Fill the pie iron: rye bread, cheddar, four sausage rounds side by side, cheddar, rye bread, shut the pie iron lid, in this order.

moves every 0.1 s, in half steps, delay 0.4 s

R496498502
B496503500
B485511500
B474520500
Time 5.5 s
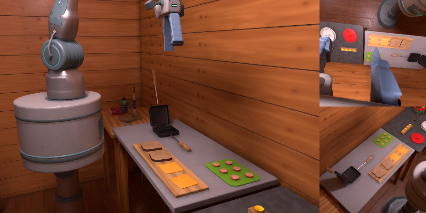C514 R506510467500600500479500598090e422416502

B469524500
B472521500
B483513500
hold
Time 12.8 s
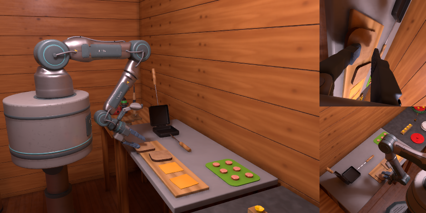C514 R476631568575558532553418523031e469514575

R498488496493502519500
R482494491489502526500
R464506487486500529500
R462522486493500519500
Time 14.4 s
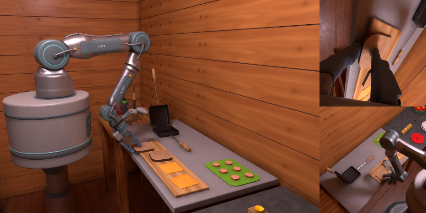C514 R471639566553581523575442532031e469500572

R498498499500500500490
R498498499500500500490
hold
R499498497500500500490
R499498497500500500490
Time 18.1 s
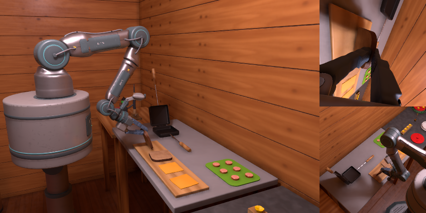C514 R480618570575558532554419522006e468497574

R516498557
R521496584499500497500
R522496594
R526496599
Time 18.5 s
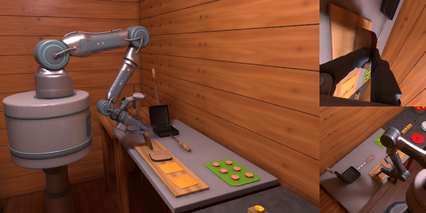C514 R480618570575558532554419522006e466496575

R529498598
R529496598501500498500
R529496598
R534496597
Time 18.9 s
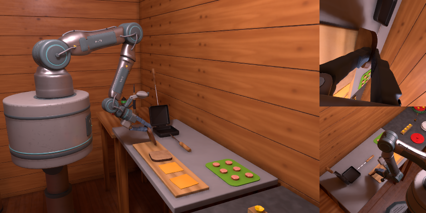C514 R485618589575557532553418523006e454490588

R541496594503500499500
R549496587
R558496581501500498500
R568498568
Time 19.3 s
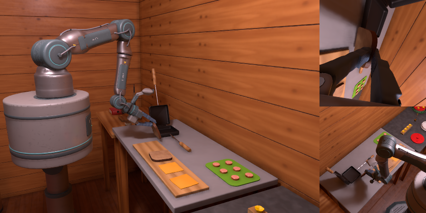C514 R492618611576557532552418523006e445487595

R571504556
R557514540
R535522527
R508528510494500506500
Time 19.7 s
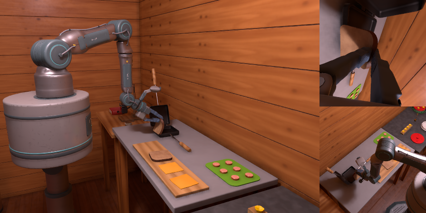C514 R504618630577556532552417522006e444489596

R490528496487500513500
R479524489487500518500
R473518486488500519500
R470516484487500520500
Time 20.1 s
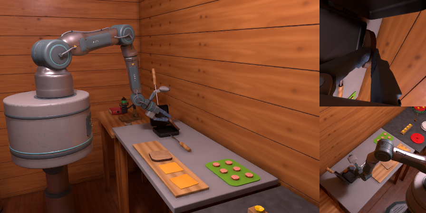C514 R515622639576557531552418522006e446495596

R467518484489500521500
R469520485491502522500
R472522485492502521500
R479522489495500520500
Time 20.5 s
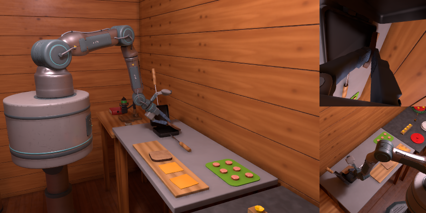C514 R511628637568569525562428530006e446493596

R485524490496500521500
R491524492498500522500
R494522494500500519500
R497510498500500512500
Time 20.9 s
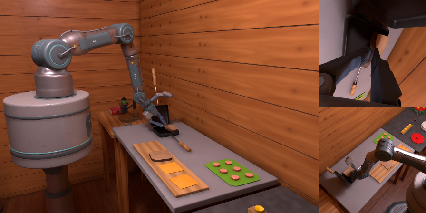C514 R505633635556580519573441534006e446492596

hold
R498496496502500501500
hold
hold
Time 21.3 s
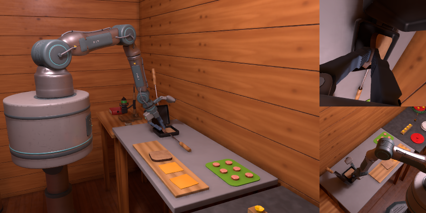C514 R503638634544588518581452534006e449494594

hold
R498498496500500500511
hold
hold
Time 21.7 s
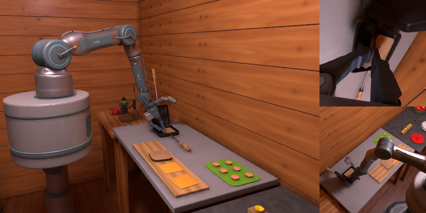C514 R503638634543588518581453534006e449494594

hold
hold
hold
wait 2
R497494498
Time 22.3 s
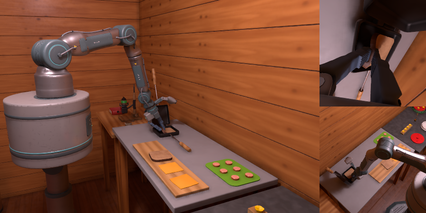C514 R503638634543588518581453534012e449494594

R495478497
R492462490
R496454476501500498500
R499460457
R507468429500500496500
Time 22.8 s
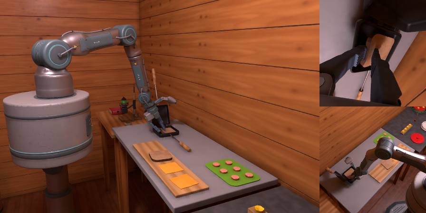C514 R503638634543588518581453534017e449493593

R510478405503500492500
R510484393504500490500
R508490392504500490503
R509492395505500489500
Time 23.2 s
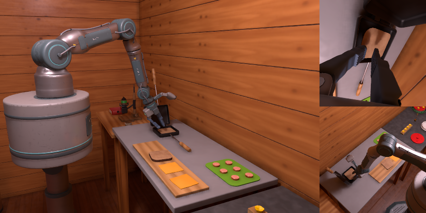C514 R503629628544588519581452534017e450483589

R509494395505500489504
R510494393506500487500
R511494391506500487500
R511494391506500487500
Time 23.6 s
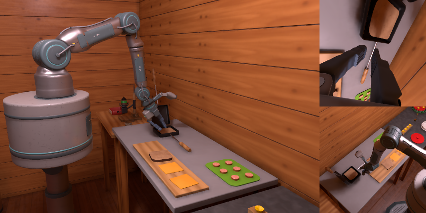C514 R505627605550584521577446533020e458480578

R510492393506502487504
R510492393506502487500
R510494393505500484500
R510494393505500484500
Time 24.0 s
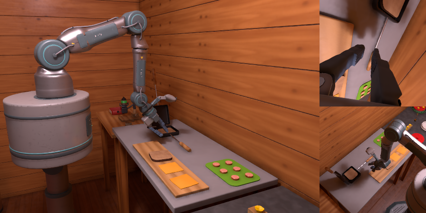C514 R507626583558578525572437531022e469481563

R509494395506500487500
R509494395505500489500
R512494394505500489500
R512496394505500489500
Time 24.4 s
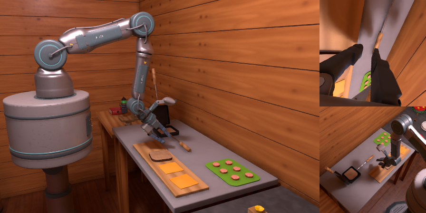C514 R510625560566570528564429528026e479486541

R509500395505500489500
R506506403505500492500
R506512414503500495500
R505520439500500496500
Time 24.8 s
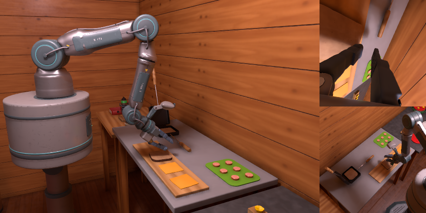C514 R512624537571563531558422525026e482491513

R503524464
R500516486
hold
hold
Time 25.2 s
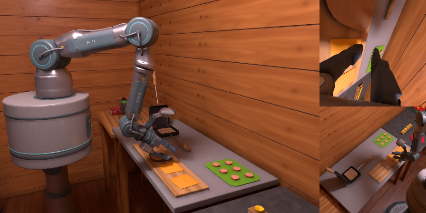C514 R514626516575558533553418523026e480496490

hold
hold
hold
hold
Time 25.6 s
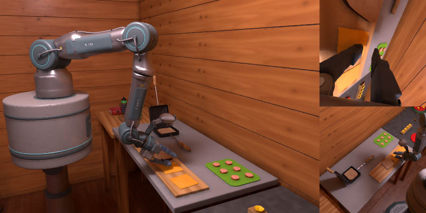C514 R514629513575558532553418523026e479499488

R497498505
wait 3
R497504501
R496514502
R496518502
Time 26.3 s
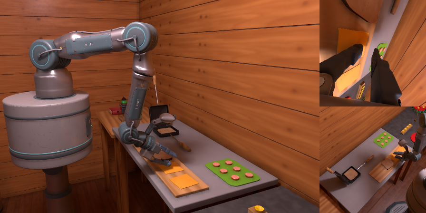C514 R514629514575558532553418523026e480499489

R496516502
R494510501
R496504500
R489502498
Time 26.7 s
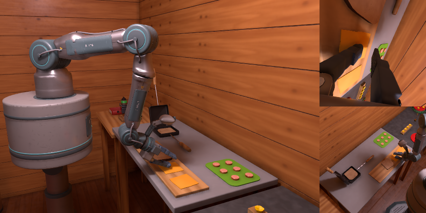C514 R514632514575558532553418523026e480502488

R480500495501500503503
R470500491
R465500488500500500500
R464502487
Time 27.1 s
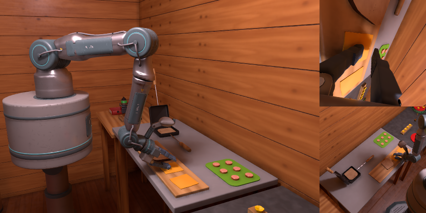C514 R514634513575557532553418523025e480503488

R464502487
R466502491
R470502491
hold
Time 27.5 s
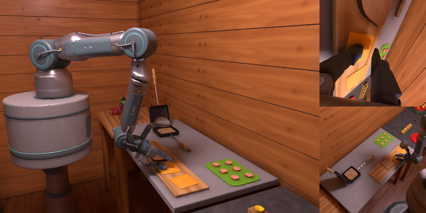C514 R508634511575557533553418523025e478504483

R488502500
hold
hold
R490500501
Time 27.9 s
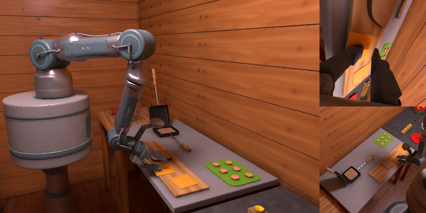C514 R503634509575557533553418523025e477505478

R488502500
R491502499
R493500500500500504500
R496496500495502511500
R492492497492506521500
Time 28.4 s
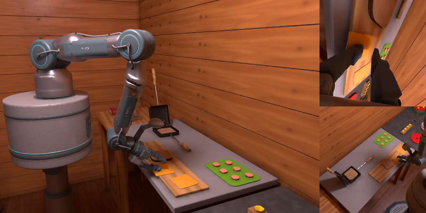C514 R503634509575557533553418523025e476505478

R476496490488504528500
R458506481487502532500
R458520481489500529500
R471528486492500521500
